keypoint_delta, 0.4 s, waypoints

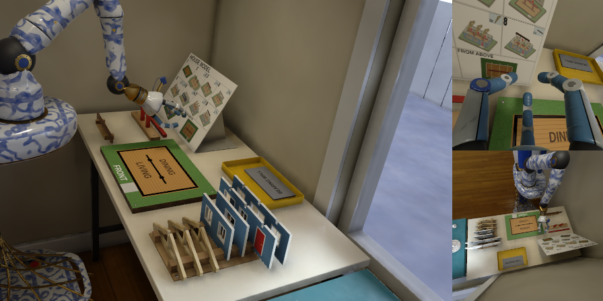R -95 649 1489, 83 50 26, 20 17 -96, 40, tips 0 -28 147, 24 14 147, -24 14 147. Base. Camera 764, 6 46 89, 99 -13 0

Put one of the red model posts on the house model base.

R451495573463522530498501531t500500500i500500500m500500500 B500500500
